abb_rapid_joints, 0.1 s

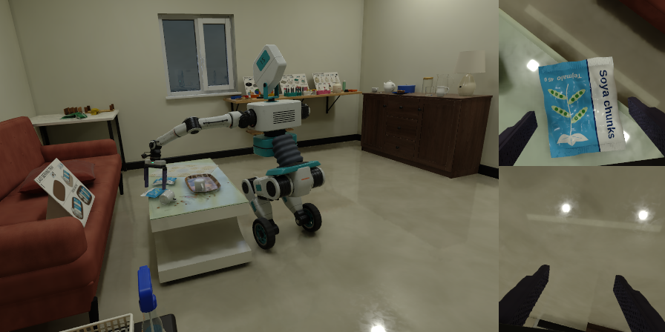R joints 85 44 -97 87 -100 115 -28, 422 -378 137, -35 -49 -80, 91 -37 -17, 90. L joints 14 92 -46 59 96 -65 -86, 244 772 49, -12 17 -98, 82 57 0, 128. Torso joints 21. Base. Camera -1614 1156 685, 83 -48 -28, -51 -86 -5
T_ROB_R: MoveAbsJ [85.1,43.9,-97.5,87.2,-100.0,115.1,-28.3], vmax, fine, tool0;
T_ROB_R: g_MoveTo 90.0;
T_ROB_L: MoveAbsJ [14.4,91.8,-45.6,59.2,95.6,-65.0,-85.8], vmax, fine, tool0;
T_ROB_L: g_MoveTo 127.5;
Set_torso [20.9];
Set_base [0.0,0.0,0.0];

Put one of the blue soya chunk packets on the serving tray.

T_ROB_L: MoveAbsJ [14.1,89.7,-45.8,57.4,94.7,-63.7,-86.2], vmax, fine, tool0;
T_ROB_L: g_MoveTo 127.0;
Set_base [-0.2,0.0,0.0];
